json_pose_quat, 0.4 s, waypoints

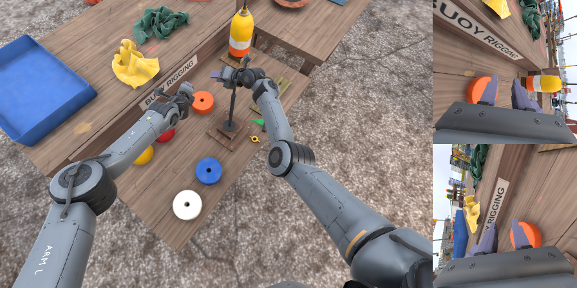R 794 -186 855, 69 48 -54, -8 -69 -72, 32. L 769 -41 856, 81 -22 -54, 31 -63 72, 32. Base. Head -16 67. Camera 216 -16 1514, 37 -11 -92, -28 -96 0
{"right": {"position": [0.794, -0.186, 0.855], "rotation": [0.348, -0.859, 0.182, -0.328], "gripper": 0.032}, "left": {"position": [0.769, -0.041, 0.856], "rotation": [0.286, 0.817, 0.324, 0.383], "gripper": 0.032}, "base": [0.000, 0.000, 0.000], "head": [-0.287, 1.173]}

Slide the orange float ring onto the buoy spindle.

{"right": {"position": [0.794, -0.186, 0.791]}, "left": {"position": [0.769, -0.041, 0.791]}}
